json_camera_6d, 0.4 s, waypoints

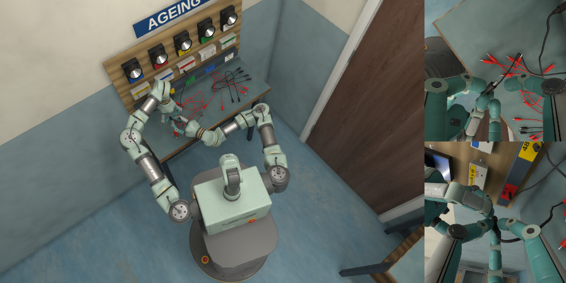R -201 -114 1567, -86 -43 26, -6 61 79, 7, tips 0 -12 147, 10 6 147, -9 6 147. L -227 -135 1568, 3 45 89, -62 -69 37, 30, tips 0 23 133, 19 -11 133, -21 -13 133. Base. Camera 2298, -3 -45 -89
{"right": {"position": [-0.201, -0.114, 1.567], "rotation": [0.503, -0.665, 0.552, -0.065, 0.608, 0.791], "gripper": 0.007, "thumb": [0.000, -0.012, 0.147], "index": [0.010, 0.006, 0.147], "middle": [-0.009, 0.006, 0.147]}, "left": {"position": [-0.227, -0.135, 1.568], "rotation": [-0.782, 0.567, -0.258, -0.622, -0.691, 0.368], "gripper": 0.030, "thumb": [0.000, 0.023, 0.133], "index": [0.019, -0.011, 0.133], "middle": [-0.021, -0.013, 0.133]}, "base": [0.000, 0.000, 0.000]}

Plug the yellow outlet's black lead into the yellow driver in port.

{"right": {"position": [-0.200, -0.114, 1.567], "rotation": [0.503, -0.665, 0.552, -0.065, 0.608, 0.791], "gripper": 0.000, "thumb": [0.000, -0.002, 0.142], "index": [-0.002, -0.002, 0.140], "middle": [0.003, -0.002, 0.140]}, "left": {"position": [-0.266, -0.110, 1.535], "rotation": [-0.631, 0.701, -0.331, -0.775, -0.553, 0.305], "gripper": 0.030, "thumb": [0.000, 0.023, 0.132], "index": [0.020, -0.012, 0.133], "middle": [-0.020, -0.011, 0.133]}, "base": [0.000, 0.000, 0.000]}
